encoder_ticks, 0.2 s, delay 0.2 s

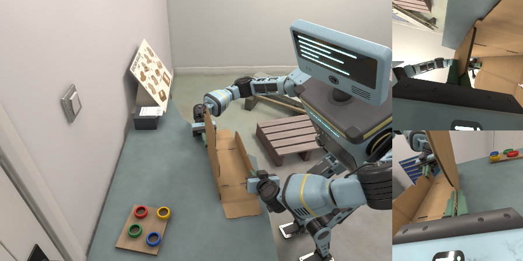R joints 89 55 -63 84 -24 55 -89, 589 -204 50, 17 98 -12, 98 -18 -3, 2. L joints 152 27 -145 105 -145 -40 49, 480 22 55, -15 -90 -42, 98 -18 3, 3. Torso joints 306. Base. Camera 906 652 864, -23 -74 -63, -95 31 -2
3059,2673,1331,2998,1773,2675,1036,2,3780,2350,395,3238,404,1598,2603,3,306,0,0,2048

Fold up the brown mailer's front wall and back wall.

3059,2670,1332,2993,1774,2679,1033,4,3780,2350,395,3237,404,1598,2603,26,306,0,0,2048
